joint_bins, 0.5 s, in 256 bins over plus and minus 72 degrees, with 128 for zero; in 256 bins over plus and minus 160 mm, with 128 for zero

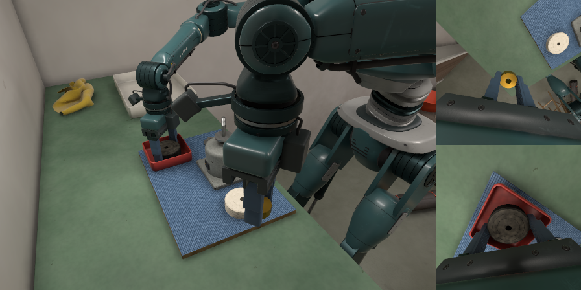R joints 87 25 -102 66 -86 77 -94, 568 -160 34, -2 1 -100, -70 -71 0, 75. L joints 117 38 -120 74 -66 85 158, 552 277 217, 0 -1 -100, -78 -63 1, 29. Torso joints 400. Base. Camera 703 500 489, -33 -76 -56, -91 42 -3

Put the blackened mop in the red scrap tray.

127 128 128 128 127 127 129 151 128 128 128 128 128 128 128 2 128 128 128 128
